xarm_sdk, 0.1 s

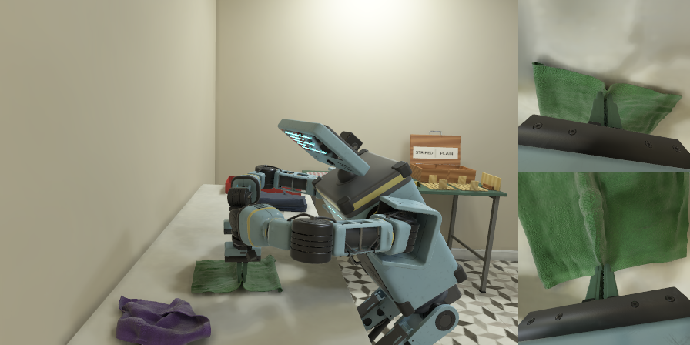R 506 -103 42, -1 15 -99, 100 0 -1, 3. L 510 103 43, 0 -14 -99, 100 0 0, 3. Base. Camera 599 1206 597, -12 -98 -19, -99 12 3
right.set_servo_cartesian([506.4, -103.0, 42.4, -179.6, -8.6, 89.8])
right.set_gripper_position(24)
left.set_servo_cartesian([510.3, 103.3, 42.7, 179.9, 8.0, 90.1])
left.set_gripper_position(24)
base.move(0.0, 0.0, 0.0)

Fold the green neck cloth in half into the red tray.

right.set_servo_cartesian([507.0, -102.2, 68.4, -179.4, -8.6, 89.8])
right.set_gripper_position(6)
left.set_servo_cartesian([510.3, 103.3, 68.6, 179.9, 8.1, 90.1])
left.set_gripper_position(0)
base.move(0.0, -0.2, 0.0)
